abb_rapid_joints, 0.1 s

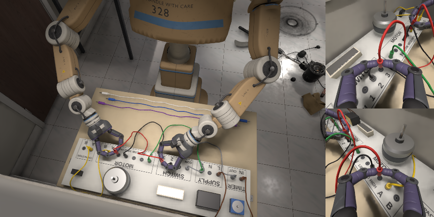R joints 64 32 -84 63 -22 9 155, 600 -156 91, 53 62 -58, 75 -66 -2, 7, tips 0 -12 130, 0 11 132. L joints 59 14 -71 56 -28 -5 146, 602 28 92, 53 -62 -58, -77 -64 -1, 7, tips 0 13 130, 0 -11 131. Torso joints 583. Base. Camera 764 99 890, -44 -12 -89, -20 98 -4
T_ROB_R: MoveAbsJ [63.6,32.2,-83.9,62.6,-22.0,8.5,155.0], vmax, fine, tool0;
T_ROB_R: g_MoveTo 6.8;
T_ROB_R: Set_thumb [0.0,-12.5,130.0];
T_ROB_R: Set_index [0.0,10.9,131.7];
T_ROB_L: MoveAbsJ [59.2,14.2,-71.4,55.5,-27.6,-5.4,145.8], vmax, fine, tool0;
T_ROB_L: g_MoveTo 7.0;
T_ROB_L: Set_thumb [0.0,13.1,129.8];
T_ROB_L: Set_index [0.0,-10.5,130.9];
Set_torso [583.0];
Set_base [0.0,0.0,0.0];

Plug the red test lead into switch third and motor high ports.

T_ROB_R: MoveAbsJ [62.8,31.0,-84.2,60.3,-21.3,9.0,153.8], vmax, fine, tool0;
T_ROB_R: g_MoveTo 0.0;
T_ROB_R: Set_thumb [0.0,-3.2,124.6];
T_ROB_R: Set_index [0.0,-5.9,121.4];
T_ROB_L: MoveAbsJ [58.4,13.3,-71.9,53.4,-26.6,-4.7,144.4], vmax, fine, tool0;
T_ROB_L: g_MoveTo 0.0;
T_ROB_L: Set_thumb [0.0,3.6,124.4];
T_ROB_L: Set_index [0.0,5.0,121.6];
Set_base [0.0,-0.1,0.0];
